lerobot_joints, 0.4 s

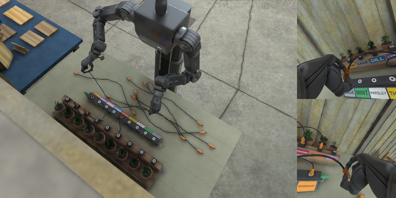R joints -8 63 -15 134 8 -69 87, 443 -305 167, 31 12 -94, 84 -49 22, 2, tips 15 30 90, 18 50 91, 6 38 53, -9 36 47, -18 35 43. L joints -13 12 -11 137 -21 -71 49, 440 209 167, 42 -6 -90, -81 -48 -34, 4, tips 14 -27 91, 15 -49 91, 5 -38 53, -9 -36 47, -18 -35 43. Torso joints 823. Base. Camera 900 537 1314, -40 -30 -87, -59 81 0
{"right_j1.pos": -8.2, "right_j2.pos": 62.6, "right_j3.pos": -15.5, "right_j4.pos": 134.2, "right_j5.pos": 7.5, "right_j6.pos": -68.6, "right_j7.pos": 86.9, "right_grip.pos": 2, "right_thumb_x.pos": 14.5, "right_thumb_y.pos": 29.6, "right_thumb_z.pos": 89.9, "right_index_x.pos": 18.2, "right_index_y.pos": 49.7, "right_index_z.pos": 91.5, "right_middle_x.pos": 5.5, "right_middle_y.pos": 37.8, "right_middle_z.pos": 52.6, "right_ring_x.pos": -8.5, "right_ring_y.pos": 35.6, "right_ring_z.pos": 47.3, "right_little_x.pos": -18.3, "right_little_y.pos": 35.3, "right_little_z.pos": 42.9, "left_j1.pos": -12.8, "left_j2.pos": 11.9, "left_j3.pos": -11.4, "left_j4.pos": 137.0, "left_j5.pos": -21.4, "left_j6.pos": -71.0, "left_j7.pos": 48.8, "left_grip.pos": 5, "left_thumb_x.pos": 14.2, "left_thumb_y.pos": -27.4, "left_thumb_z.pos": 90.8, "left_index_x.pos": 15.5, "left_index_y.pos": -49.3, "left_index_z.pos": 90.9, "left_middle_x.pos": 5.4, "left_middle_y.pos": -38.2, "left_middle_z.pos": 52.6, "left_ring_x.pos": -8.6, "left_ring_y.pos": -35.8, "left_ring_z.pos": 46.8, "left_little_x.pos": -18.3, "left_little_y.pos": -35.0, "left_little_z.pos": 43.0, "t1.pos": 822.7, "forward.pos": 0.0, "left.pos": 0.0, "turn_left.pos": 0.0}

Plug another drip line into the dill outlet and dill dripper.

{"right_j1.pos": 3.5, "right_j2.pos": 49.0, "right_j3.pos": -19.8, "right_j4.pos": 132.0, "right_j5.pos": 5.8, "right_j6.pos": -73.3, "right_j7.pos": 89.7, "right_grip.pos": 0, "right_thumb_x.pos": 16.4, "right_thumb_y.pos": 42.0, "right_thumb_z.pos": 83.6, "right_index_x.pos": 17.2, "right_index_y.pos": 37.8, "right_index_z.pos": 84.9, "right_middle_x.pos": 5.6, "right_middle_y.pos": 37.8, "right_middle_z.pos": 52.5, "right_ring_x.pos": -8.7, "right_ring_y.pos": 35.8, "right_ring_z.pos": 47.2, "right_little_x.pos": -18.0, "right_little_y.pos": 35.3, "right_little_z.pos": 42.9, "left_j1.pos": -6.2, "left_j2.pos": 11.9, "left_j3.pos": -4.4, "left_j4.pos": 133.2, "left_j5.pos": -14.3, "left_j6.pos": -70.0, "left_j7.pos": 58.9, "left_grip.pos": 0, "left_thumb_x.pos": 15.0, "left_thumb_y.pos": -34.0, "left_thumb_z.pos": 88.2, "left_index_x.pos": 16.5, "left_index_y.pos": -43.3, "left_index_z.pos": 87.9, "left_middle_x.pos": 5.5, "left_middle_y.pos": -37.4, "left_middle_z.pos": 53.2, "left_ring_x.pos": -8.7, "left_ring_y.pos": -36.0, "left_ring_z.pos": 46.5, "left_little_x.pos": -17.7, "left_little_y.pos": -34.3, "left_little_z.pos": 43.1, "t1.pos": 823.0, "forward.pos": 0.0, "left.pos": 0.0, "turn_left.pos": 0.0}
